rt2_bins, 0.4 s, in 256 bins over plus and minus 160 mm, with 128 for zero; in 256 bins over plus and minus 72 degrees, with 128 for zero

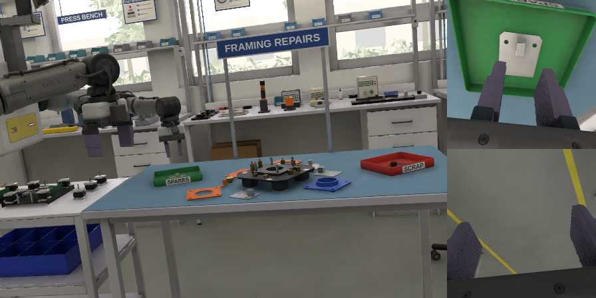R 469 -399 257, 0 0 -100, 47 88 0, 94. L 509 267 108, 0 0 -100, -99 -10 0, 33. Base. Camera 773 -1462 412, -5 98 -18, 99 3 -12

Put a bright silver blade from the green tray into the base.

0 128 128 128 128 128 128 0 128 126 123 128 128 129 166 129 128 128
